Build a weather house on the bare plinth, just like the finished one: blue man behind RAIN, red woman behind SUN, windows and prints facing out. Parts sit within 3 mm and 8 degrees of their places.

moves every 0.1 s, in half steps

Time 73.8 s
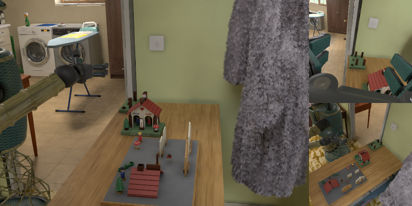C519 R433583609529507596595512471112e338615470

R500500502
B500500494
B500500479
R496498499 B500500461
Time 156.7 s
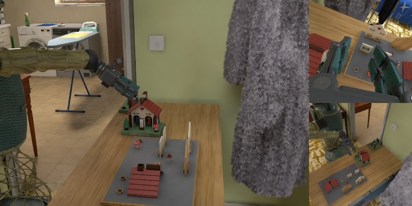C519 R474610596579562496495500400049e368554498

R511528400500494500500e444562430
R510556414500496500500
R509578435500496500500
R505594455500496500500
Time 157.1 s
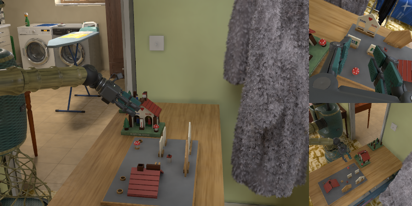C519 R476623578579562499499500400049e359568485

R503598471500496500500
R502592484
R501578494498498500500
R500560500
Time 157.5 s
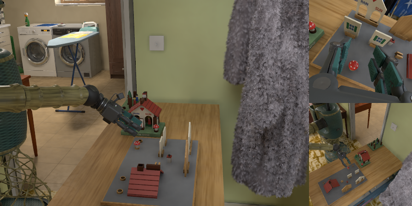C519 R477642575579562500501499400049e359577482

R498540502
R498520502
hold
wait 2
R500500500
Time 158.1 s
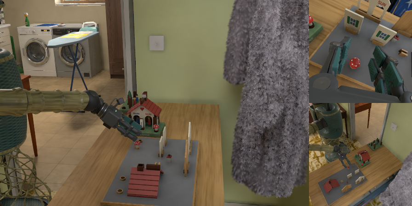C519 R477646575579562500501500400049e361579482

R500512502
R500534504
R500546504
R500544502
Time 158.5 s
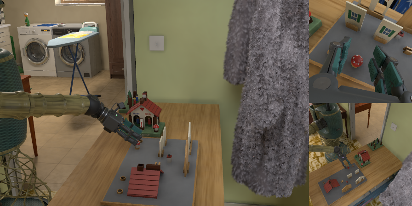C519 R477652576579562500501499400048e363581483

R498530500
hold
hold
R500498502500500500478
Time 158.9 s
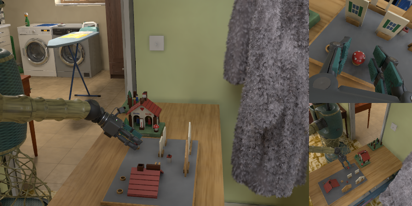C519 R477656575579562500501500400049e363583483

hold
R500500500
hold
R500500500500500500493
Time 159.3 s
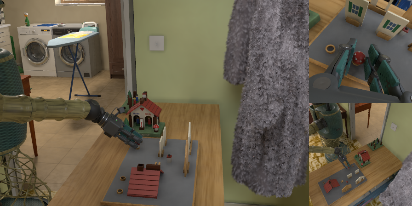C519 R477656575579562500501500400027e363583483

hold
R500498502
R500486502
R500470502
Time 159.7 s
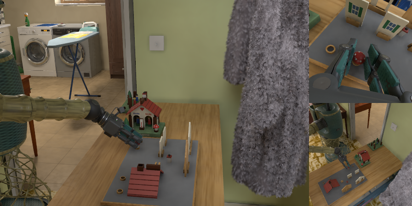C519 R477655576579562500501500400027e363582483

R498458500
R498458500e487492495
R500474502e494496497
hold
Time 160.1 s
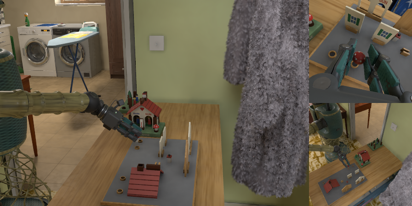C519 R477648575578562500501500400027e361580482

hold
hold
R498474502
R498448504500498500500
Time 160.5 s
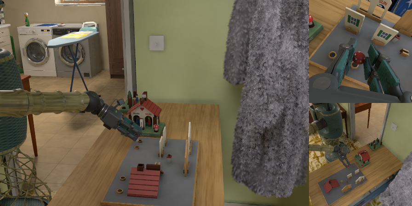C519 R477646576579562500501500400027e361579482

R497424508
R498410514500498500500
R495402529500498500500
R491402545500496500500
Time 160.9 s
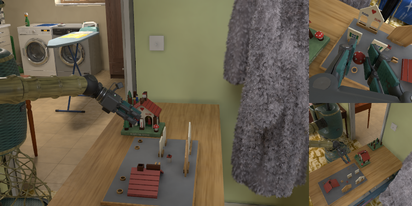C519 R476627579579562502503500400027e358571484

R487418566
R483438582500496500500
R481464599
R480484605500496500500e555462556
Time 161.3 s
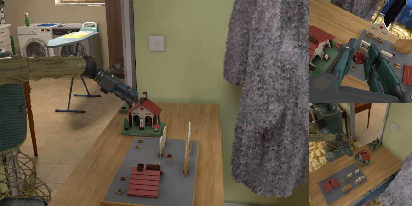C519 R473614596578562504505500400027e364559493

R480496609
R480500609500496500500
R478500609500496500500
R476500609500496500500
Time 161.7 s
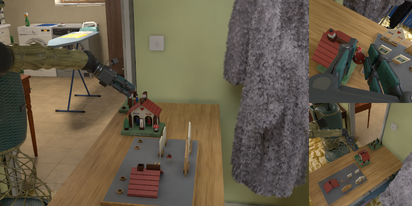C519 R468613619578562506508499400027e377551508

R478498607502494500500
R478498607
R478500607500496500500
R478500609500496500500e550480589
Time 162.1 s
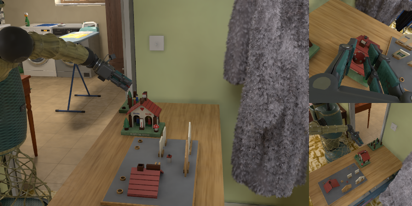C519 R463613642578562508511500401027e388543526

R478500609500494500500
R478500605
R478498607502496500500
R478502609500496500500
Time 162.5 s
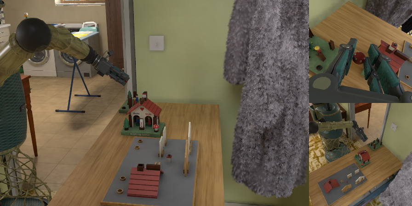C519 R458613666578562511513500401027e397539547

R480516603500496500500
R481534597500496500500
R483560582502496498500
R487580566502496498500
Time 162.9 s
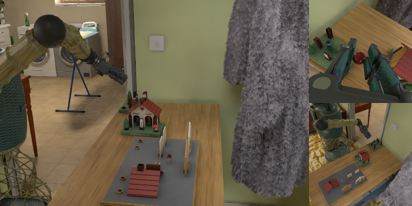C519 R454620687578562512516500401027e405540568

R491594543500496500500
R495598527500496500500
R496590515
R497578506500498500500
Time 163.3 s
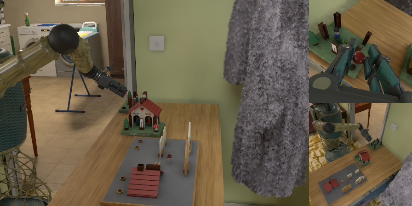C519 R453641694578561514518500402027e413550578

R498560504
R500542500
R500522500
hold
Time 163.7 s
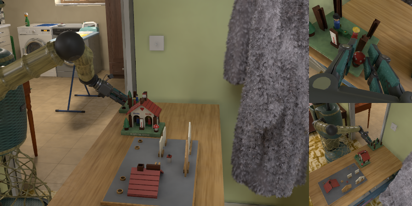C519 R453651694578561515519500402027e417556581

hold
hold
R500502500
R500506498
R500508498
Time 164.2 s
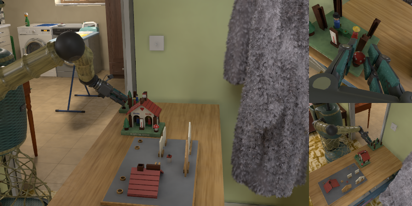C519 R453651694578561515519500402027e417556581

R500508500
R500508500
R500508500
R498508500
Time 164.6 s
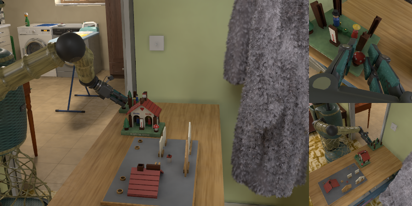C519 R453653694578561515519500402027e417557581

R500500500
hold
hold
hold
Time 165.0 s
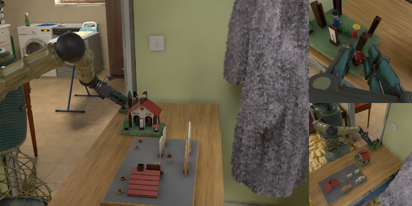C519 R453652694578561515519500402027e417557581

hold
hold
hold
hold
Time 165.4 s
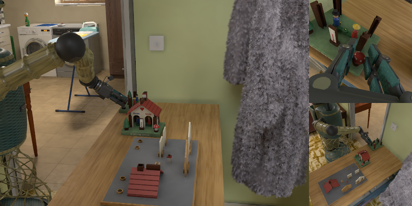C519 R453653694578561515519500402027e417557581

R498502502
hold
R498502500
R500502498
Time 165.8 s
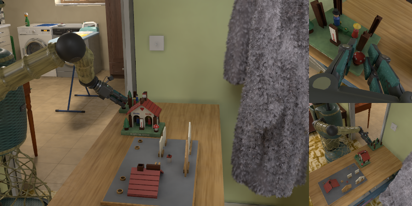C519 R453653694578561515519500402027e417557581

R500502498
hold
R502502498
R502502500
hold
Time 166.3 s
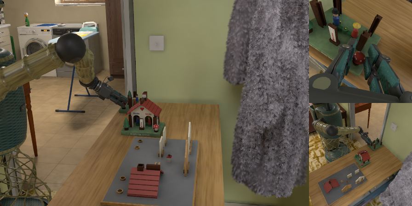C519 R453654694577562515519500402027e418558581

hold
R500502502
hold
R500502500
hold
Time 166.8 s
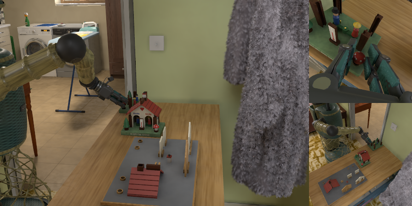C519 R453654694577562515519500402027e418558581

hold
hold
R500502500
R500506500
hold
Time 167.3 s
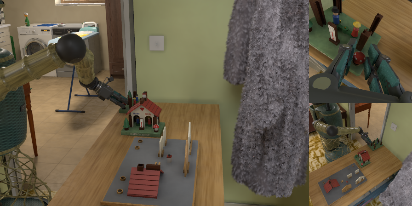C519 R453654694578561515519500402027e418558581

R500500500
hold
hold
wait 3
R500500500500500500510
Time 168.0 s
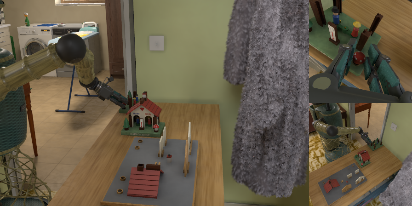C519 R453654694578561515519500402027e418558581

hold
hold
hold
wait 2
R498476500
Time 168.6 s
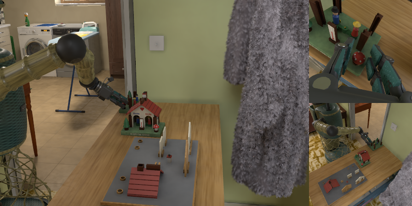C519 R453654694578561515519500402037e418558581

R498450500
R500424500502496500500
R502406498506492499489
R503394494510490499500
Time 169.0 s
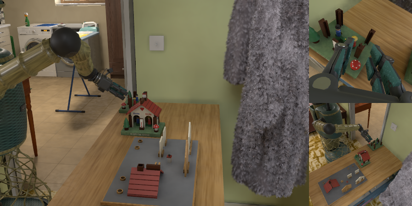C519 R453639694577561518521502402037e413550575

R505392487512486499500
R512394481512482497500
R517398470514480496500
R525408453511480495500
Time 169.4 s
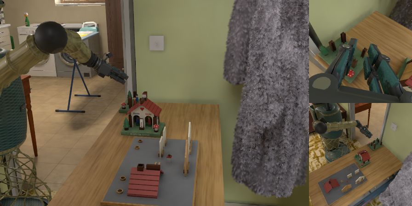C519 R455616690575557533533510406026e405544557

R533422438511478493500
R541448423509476493500
R546472410507474491500
R549490404505474491500
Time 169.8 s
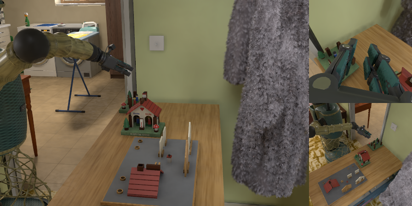C519 R464604674571551549550514414026e395549531

R549498404505474491500
R549500404503472492500
R546500408499472492500
R534498430499480492500
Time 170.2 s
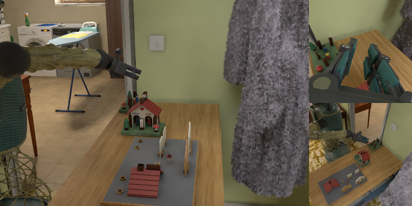C519 R474604653562546564567512427026e383554512

R523498455497486494500
R520502465496488496500e472462501
R520498465498490496500e477478497
R518500462498492498500e490512481
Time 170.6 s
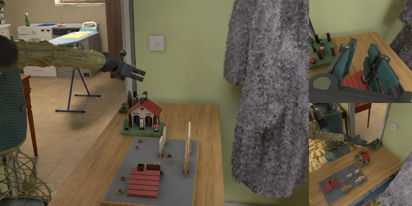C519 R479604644557544569574508434026e377548510

R523500457496490498500e501560458
R525500455496486496500e510598445
R525502451496486496500e510608447
R526502447496486496500e507598457
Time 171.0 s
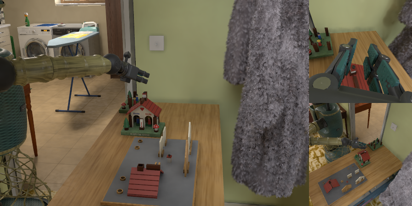C519 R484604634551545573580505440026e378565499

R533500434492482497500
R541500419489476495500
R546502408490474497500
R547504404488476499500
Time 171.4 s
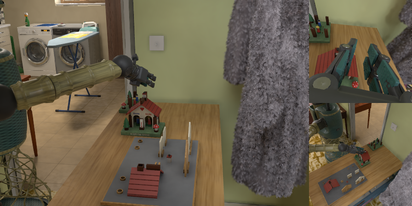C519 R493604617540549577589500454026e379585493

R548506406486478500500
R546512408484478502500
R545534414484480504500
R540560427484482504500
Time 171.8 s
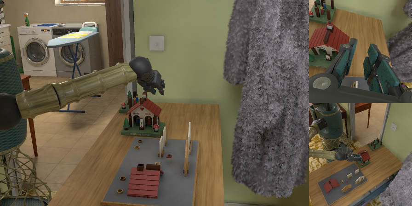C519 R502607596526558577595498470026e383591494

R530582446485482506500
R520594461487484508500
R512592479489488505500
R507582491489492505500
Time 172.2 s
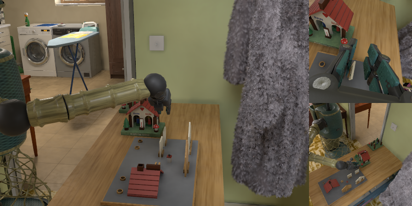C519 R507626587514565575598500482026e388597498

R502564498492496503500
R500546502
R498526500
hold
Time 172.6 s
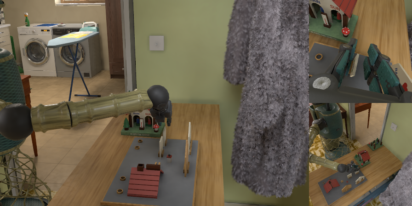C519 R508637586512567573599501483026e389601498

hold
hold
hold
R500522502500498500500
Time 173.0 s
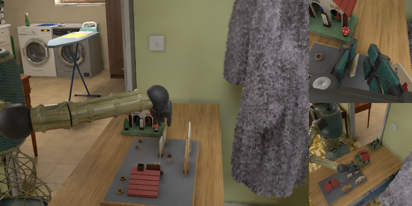C519 R508637586512568573599500483026e389601498

R498544504
R498548504
R498536500
R500518500
